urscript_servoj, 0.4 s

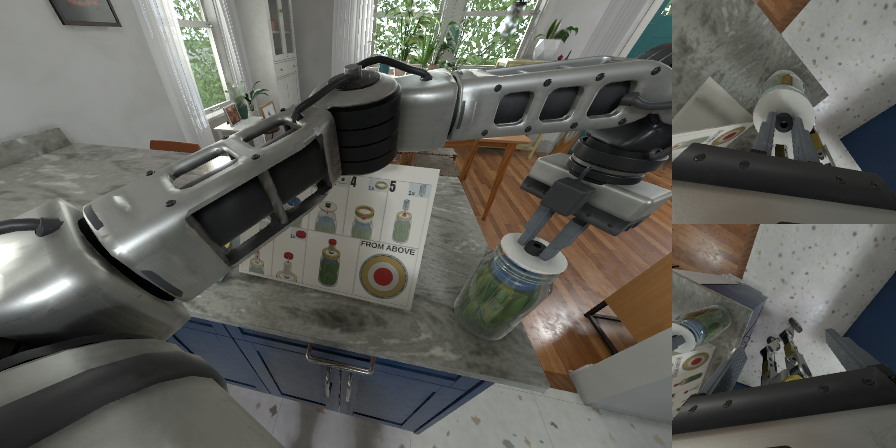R joints 155 68 -123 110 121 -109 70, 330 -330 338, 0 0 -100, -50 -87 0, 110. L joints 101 -10 -88 54 -82 97 -152, 478 -95 218, 1 0 -100, -60 -80 -1, 23. Torso joints 469. Base. Head 31 40. Camera 113 44 461, 65 40 -64, 52 -86 0
servoj([2.7043, 1.1870, -2.1497, 1.9195, 2.1061, -1.9006, 1.2233]) # right
rq_move(0) # right
servoj([1.7682, -0.1667, -1.5325, 0.9419, -1.4233, 1.6898, -2.6601]) # left
rq_move(202) # left
set_torso([0.469])
set_base([0.000, 0.000, 0.0000])
set_head([0.5446, 0.6999])

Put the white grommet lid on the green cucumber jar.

servoj([1.7490, -0.1606, -1.5427, 0.9569, -1.4341, 1.6718, -2.6542]) # left
rq_move(253) # left
set_base([0.000, 0.000, -0.0003])
set_head([0.5436, 0.6980])
